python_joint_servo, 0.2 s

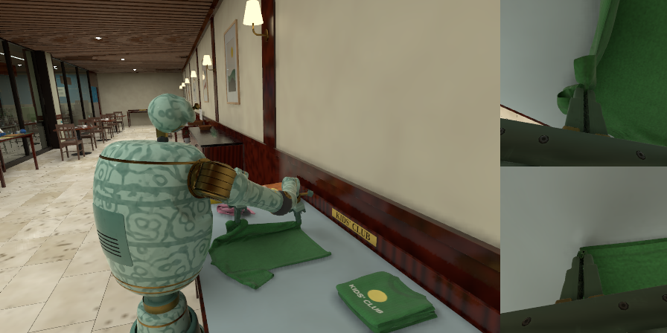R joints 66 13 -52 49 63 -85 84, 684 -189 62, 36 -2 -93, -50 -85 -18, 4. L joints 77 4 -85 95 110 -131 104, 415 -21 121, 10 16 -98, -51 -84 -19, 3. Torso joints 323. Base. Camera -527 -823 659, 77 59 -23, 60 -80 -3
right.servo_j([1.160, 0.230, -0.916, 0.856, 1.098, -1.478, 1.473])
right.gripper.move(0.004)
left.servo_j([1.337, 0.066, -1.489, 1.650, 1.928, -2.282, 1.822])
left.gripper.move(0.003)
torso.move(0.323)
base.move(0.000, 0.000, 0.000)

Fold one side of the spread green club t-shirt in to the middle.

right.servo_j([1.134, 0.271, -0.906, 0.924, 1.107, -1.477, 1.472])
right.gripper.move(0.006)
left.servo_j([1.354, 0.003, -1.526, 1.613, 1.932, -2.272, 1.904])
left.gripper.move(0.006)
